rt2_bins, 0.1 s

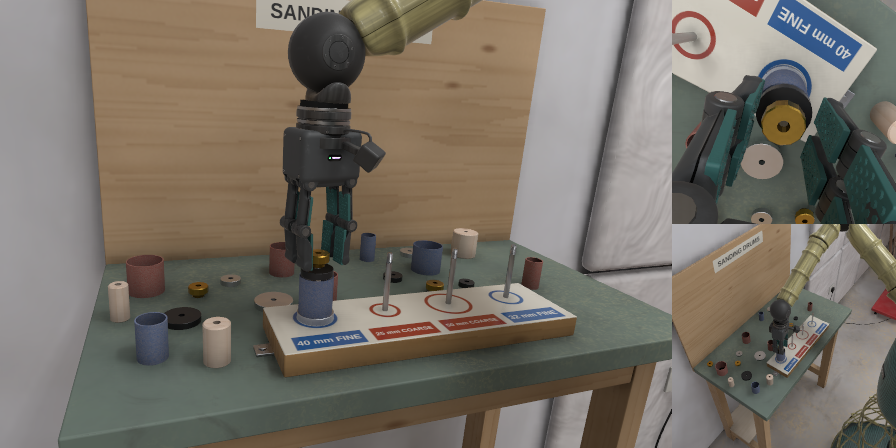R 632 -144 985, 0 0 -100, 18 98 0, 40. Camera 198 245 1180, 69 -67 -27, -68 -73 5

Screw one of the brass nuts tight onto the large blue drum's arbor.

0 128 128 128 128 128 128 219
